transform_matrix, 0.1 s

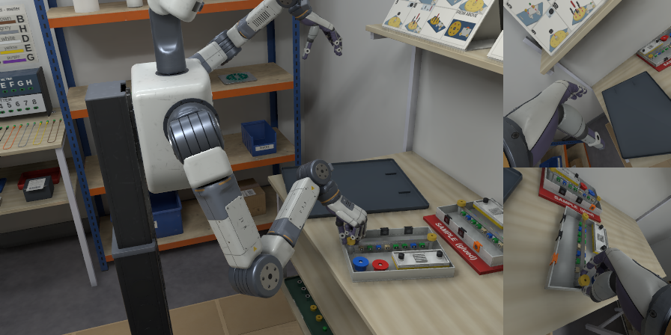R 468 -149 51, -1 -1 -100, 83 -56 -1, 7, tips 6 31 124, 23 61 125, 6 45 69, -10 42 62, -21 40 56. L 552 297 464, 0 0 -100, -100 0 0, 96, tips 15 12 123, 21 -106 124, 4 -106 125, -13 -107 122, -28 -104 102. Base. Camera -9 -1138 814, 19 88 -44, 97 -23 -6
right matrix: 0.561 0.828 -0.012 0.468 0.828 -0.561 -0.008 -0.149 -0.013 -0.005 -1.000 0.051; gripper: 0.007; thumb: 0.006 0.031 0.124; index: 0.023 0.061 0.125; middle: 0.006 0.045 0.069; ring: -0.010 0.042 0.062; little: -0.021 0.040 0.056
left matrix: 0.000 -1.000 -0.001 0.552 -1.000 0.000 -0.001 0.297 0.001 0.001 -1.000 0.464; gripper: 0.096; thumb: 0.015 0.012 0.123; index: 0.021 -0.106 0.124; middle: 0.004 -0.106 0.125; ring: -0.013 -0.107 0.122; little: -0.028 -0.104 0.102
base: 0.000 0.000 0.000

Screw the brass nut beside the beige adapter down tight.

right matrix: 0.561 0.827 -0.012 0.468 0.827 -0.561 -0.009 -0.149 -0.014 -0.005 -1.000 0.051; gripper: 0.000; thumb: 0.017 0.040 0.122; index: 0.017 0.053 0.122; little: -0.021 0.041 0.056
left matrix: 0.000 -1.000 -0.001 0.551 -1.000 0.000 -0.001 0.297 0.001 0.001 -1.000 0.464
